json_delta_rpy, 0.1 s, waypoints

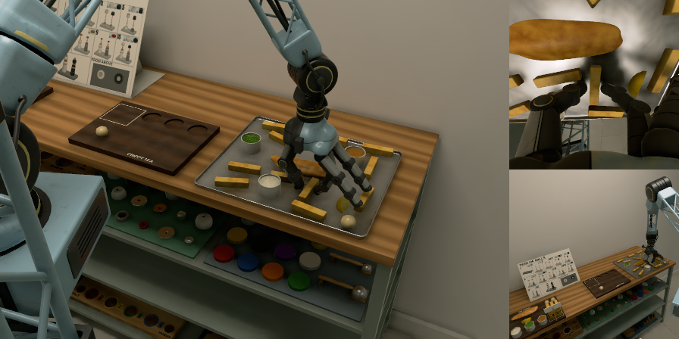R 508 -442 891, -3 -5 -100, -40 -92 5, 23, tips 0 -25 176, 30 125 157, 0 22 178, -30 125 157. Camera -404 -406 1600, 80 8 -60, 10 -99 1

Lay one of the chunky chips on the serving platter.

{"arm": {"position": {"x": 0.1, "y": -0.1, "z": -2.2}, "rotation": {"roll": -0.1, "pitch": -0.1, "yaw": 0.5}, "grip": 0.16, "thumb": {"thumb_x": 0.0, "thumb_y": -0.2, "thumb_z": 0.8}, "index": {"index_x": 0.0, "index_y": 0.1, "index_z": -0.1}, "middle": {"middle_x": 0.0, "middle_y": 0.2, "middle_z": 0.8}, "ring": {"ring_x": 0.0, "ring_y": 0.4, "ring_z": 0.4}}}
